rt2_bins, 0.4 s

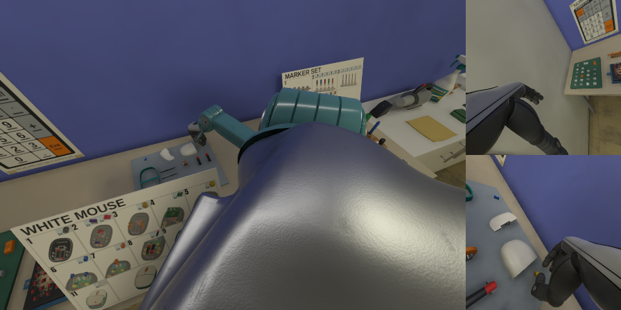R 417 -546 842, 0 0 -100, 92 -39 0, 8, tips 18 31 106, 18 63 108, 6 43 74. L 399 459 1240, 0 0 -100, -100 0 0, 96, tips 15 12 123, 21 -106 124, 4 -106 125. Base. Head -69 51. Camera 66 -71 1455, 23 -59 -78, -93 -36 0

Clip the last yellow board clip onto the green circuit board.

0 128 128 117 128 128 128 235 128 128 128 128 128 128 128 128 128 128 128 128 128 128 128 0 128 128 128 128 128 128 128 128 128 128 128 128 128 128
